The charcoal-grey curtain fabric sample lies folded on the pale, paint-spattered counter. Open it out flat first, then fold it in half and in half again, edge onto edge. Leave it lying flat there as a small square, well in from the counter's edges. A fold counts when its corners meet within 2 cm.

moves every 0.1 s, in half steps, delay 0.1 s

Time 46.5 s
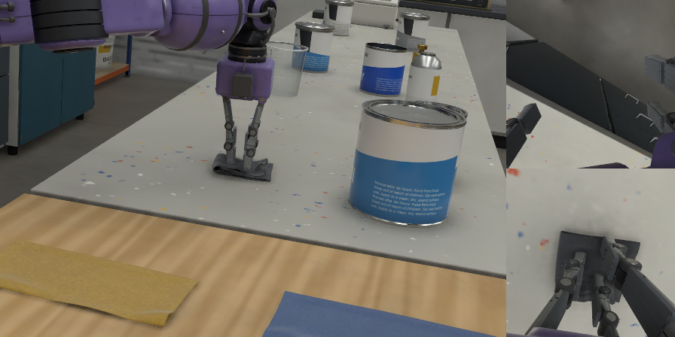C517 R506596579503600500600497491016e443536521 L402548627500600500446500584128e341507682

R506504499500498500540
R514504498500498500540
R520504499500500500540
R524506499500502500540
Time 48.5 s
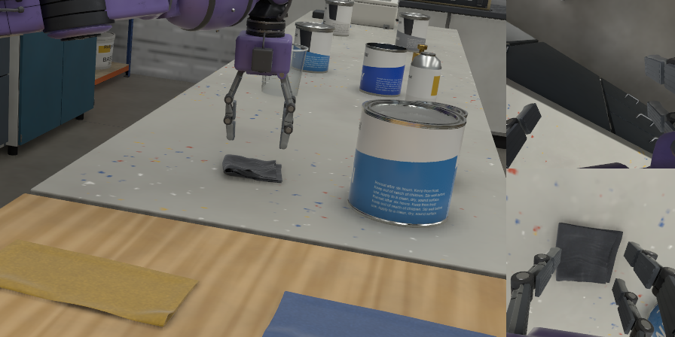C517 R512584578503600500600497494084e443533528 L402549628500600500446500584128e341507682

R441446484500474502536
R424444478500470502500e478468430
R414444476500468502500
R408448475499468504500
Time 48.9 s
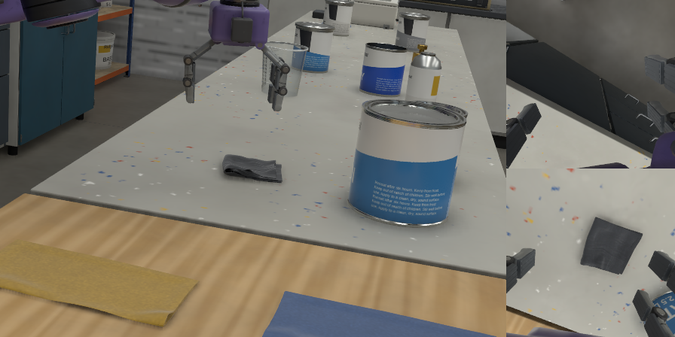C517 R498572575503600501599497515128e440527516 L402549628500600500446500584128e341507682

R410450474499468504500
R418460477499472504500
R433468481499478504500
R462484489
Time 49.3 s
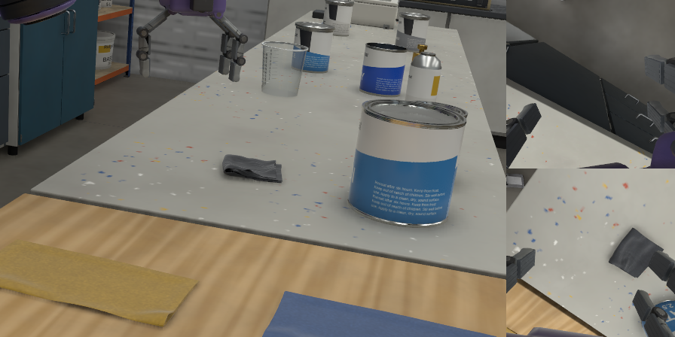C517 R479562570502600501593498536128e434524502 L402548627500600500446500584128e341507682

R488496498
hold
hold
hold
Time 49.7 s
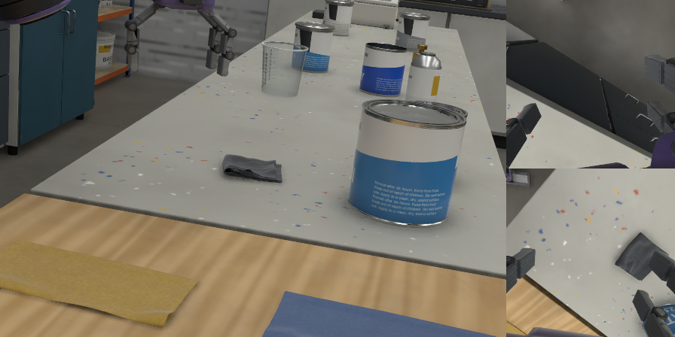C517 R476561569501600500592499539128e433524500 L402549628500600500446500584128e341507682

hold
R500500500
hold
hold
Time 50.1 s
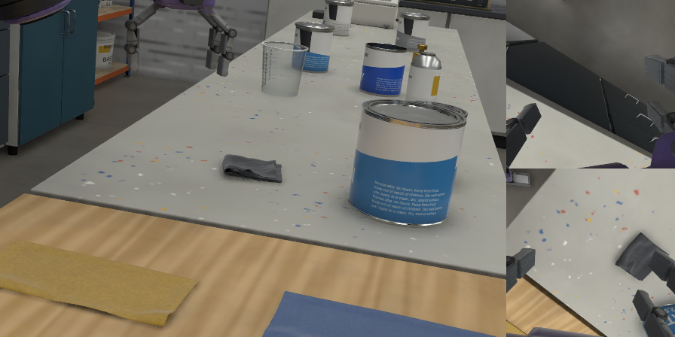C517 R476561569500600500592500538128e433524500 L402549627500600500446500584128e341507682

hold
hold
hold
hold
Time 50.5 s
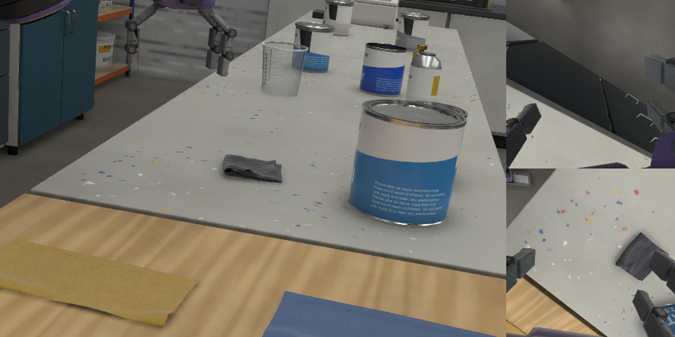C517 R476561569500600500592500538128e433524500 L402548627500600500446500584128e341507682

done
